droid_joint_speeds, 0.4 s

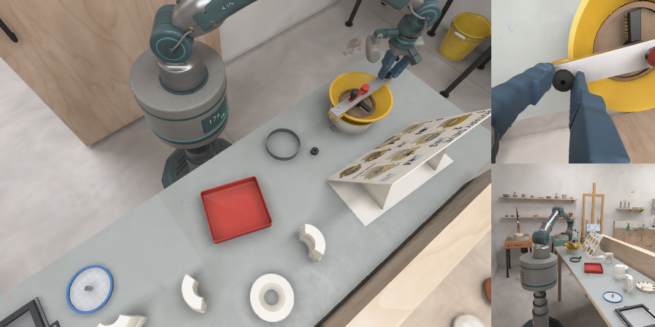R joints -35 51 65 0 64 -96, 604 398 149, -1 0 -100, -76 -65 0, 26. Torso joints 258. Base. Camera 641 -478 928, -26 36 -90, 81 58 0

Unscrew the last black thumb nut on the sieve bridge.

[0.03, 0.05, -0.09, 0.00, 0.04, -2.29, 1.00, 0.000, 0.000, 0.000, 0.000]
